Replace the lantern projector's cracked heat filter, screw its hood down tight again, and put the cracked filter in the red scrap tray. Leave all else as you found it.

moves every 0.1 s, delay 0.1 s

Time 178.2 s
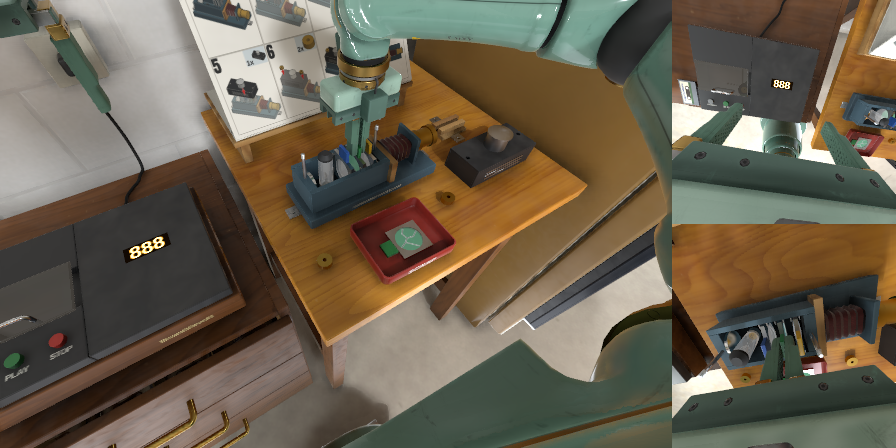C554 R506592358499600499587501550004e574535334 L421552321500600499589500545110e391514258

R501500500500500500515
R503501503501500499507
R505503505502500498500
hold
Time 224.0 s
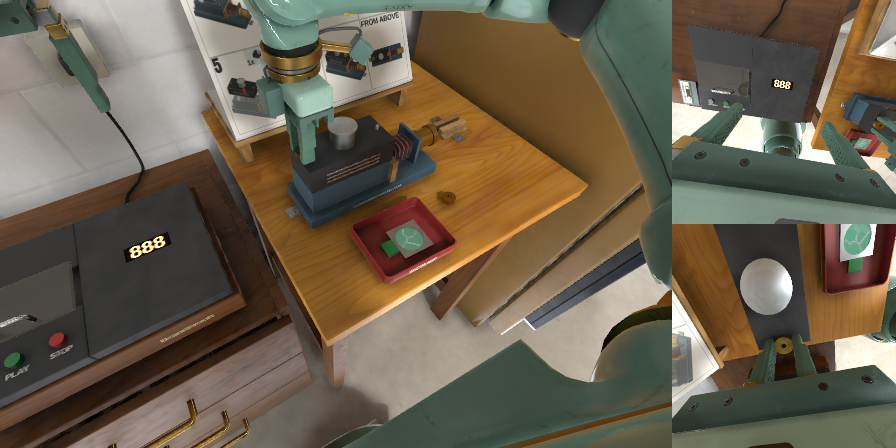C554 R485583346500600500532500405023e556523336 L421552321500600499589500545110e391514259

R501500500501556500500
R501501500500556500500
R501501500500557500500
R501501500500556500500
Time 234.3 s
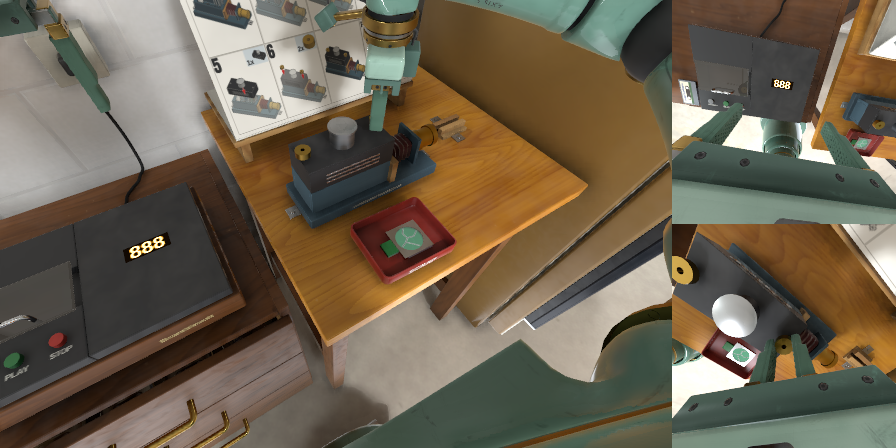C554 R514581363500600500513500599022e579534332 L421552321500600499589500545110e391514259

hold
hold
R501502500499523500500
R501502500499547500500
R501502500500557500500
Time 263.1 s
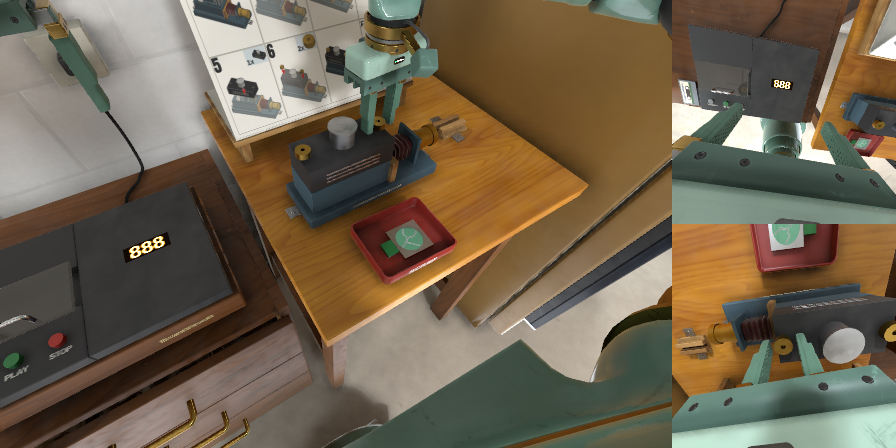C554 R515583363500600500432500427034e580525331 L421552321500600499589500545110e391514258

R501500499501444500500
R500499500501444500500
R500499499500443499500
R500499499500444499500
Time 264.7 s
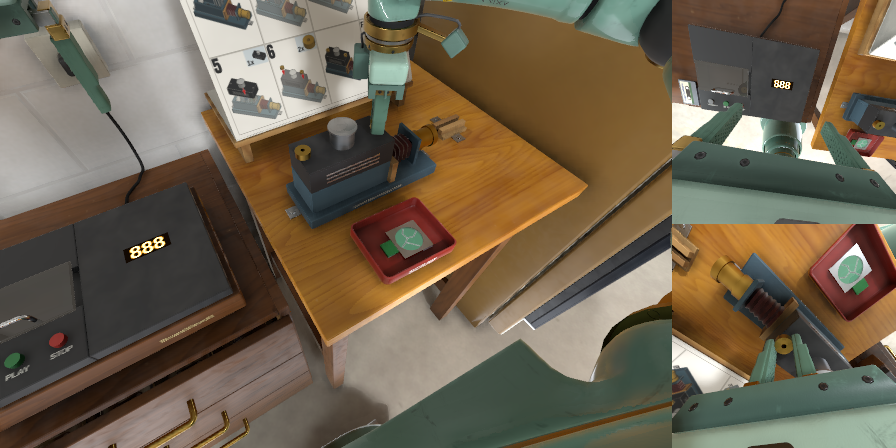C554 R515583363500600500513500401022e580531332 L421552321500600499589500545110e391514258

hold
hold
R500499499500499500518
hold
hold
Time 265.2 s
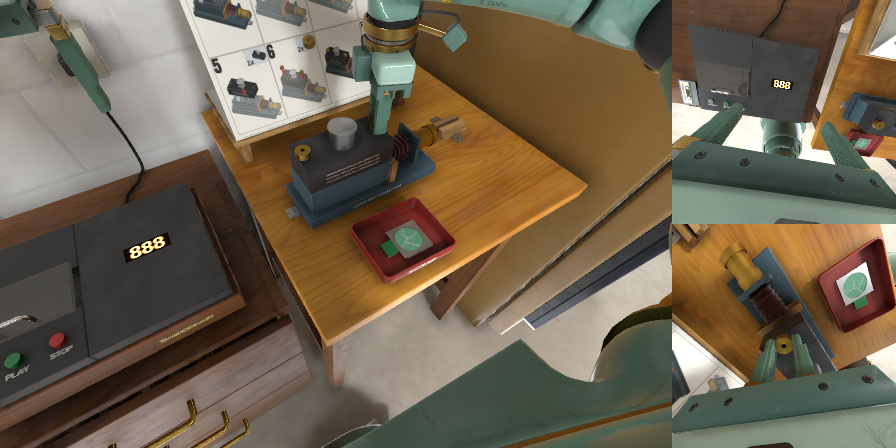C554 R515583363500600500514500401040e580531332 L421552321500600499589500545110e391514258

hold
hold
R500498500
R500495500
R501490499
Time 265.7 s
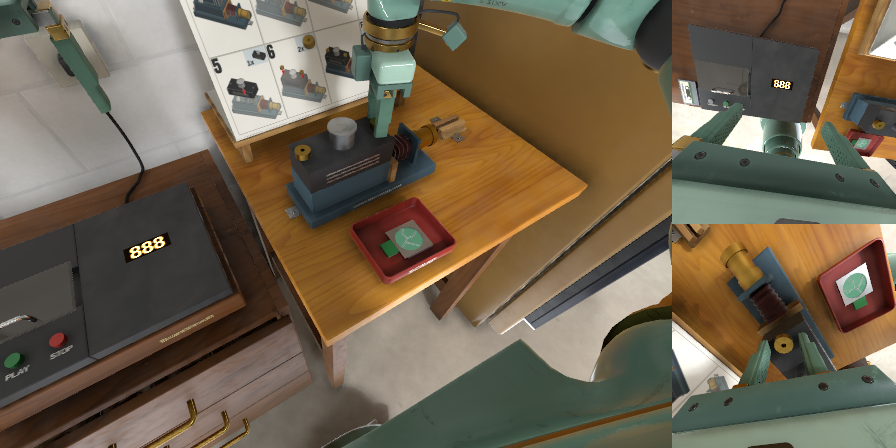C554 R515582363500600500515500401040e580530332 L421552321500600499589500545110e391514258

R502483497500500500540
R503475495
R505469491
R507468488
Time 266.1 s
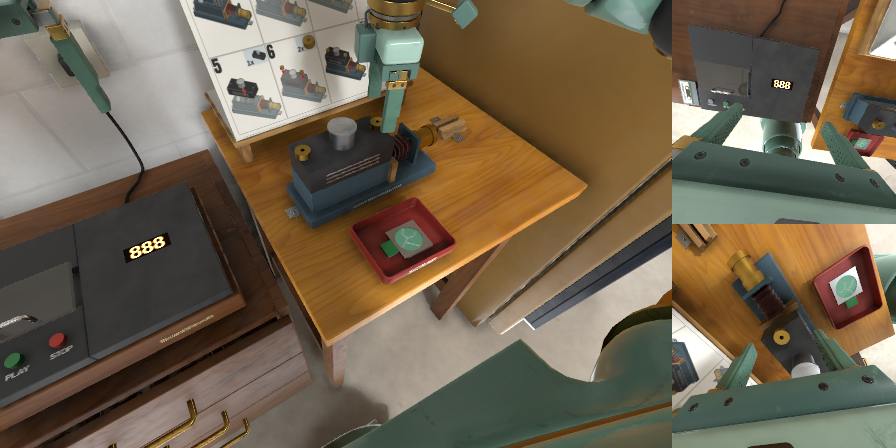C554 R516572361500600500515500401080e581525331 L421552321500600499589500545110e391514258

R508470487
R507477490
R504485493
R502492496
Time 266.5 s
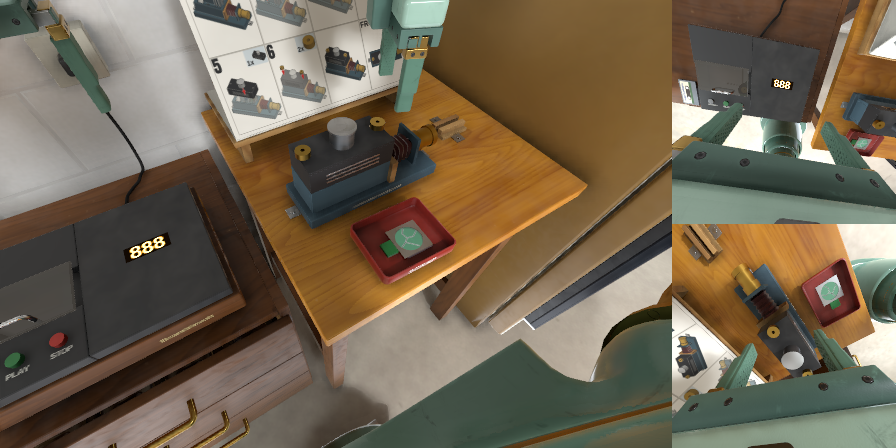C554 R518562357500600500515501401080e584520328 L421552321500600499589500545110e391514259

R501497498
hold
hold
hold
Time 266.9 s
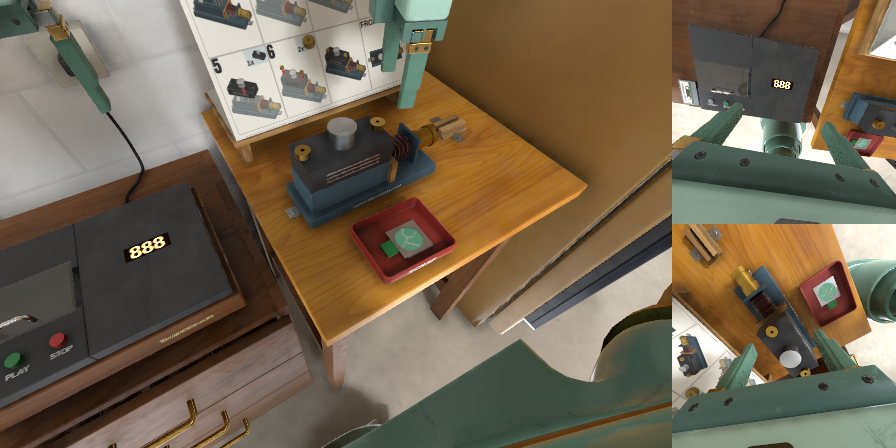C554 R519562356500600500515500401080e584520328 L421552321500600499589500545110e391514258

hold
hold
hold
hold
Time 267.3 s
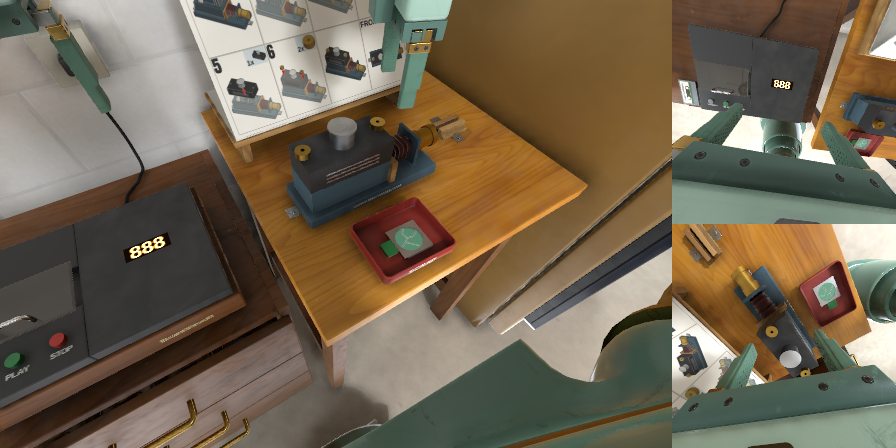C554 R519562356500600500515500401080e584520328 L421552321500600499589500545110e391514258

hold
hold
hold
hold
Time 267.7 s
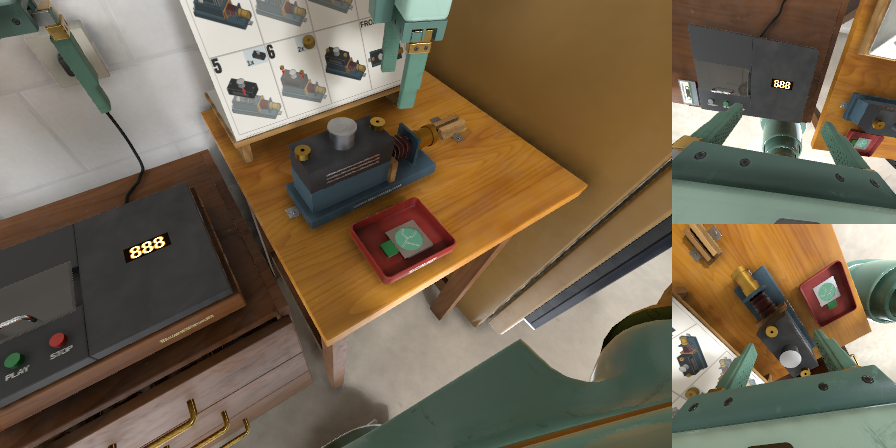C554 R519562356500600500515500401080e584520328 L421552321500600499589500545110e391514258

done
